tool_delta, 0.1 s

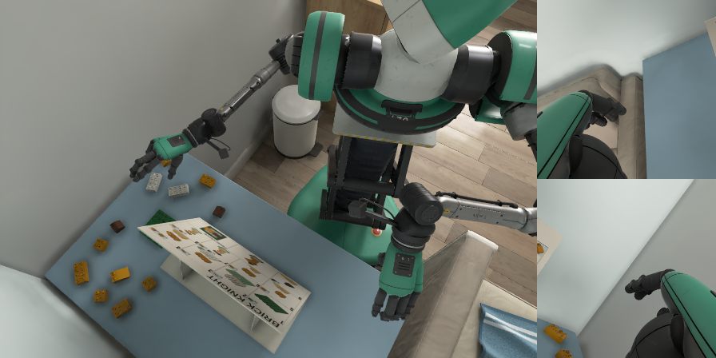R -350 840 452, -61 65 -45, -52 -76 -39, 96, tips 15 -12 123, 24 105 124, 6 106 125, -10 40 66, -21 39 60. L 203 761 143, 0 100 0, 20 0 98, 96, tips 15 12 123, 21 -106 124, 4 -106 125, -13 -107 122, -28 -104 102. Base. Camera 1782, -4 89 46, 100 4 0

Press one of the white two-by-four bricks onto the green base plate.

R504462514516494508500t500500500m499500500r500500500l500500500 L500500500
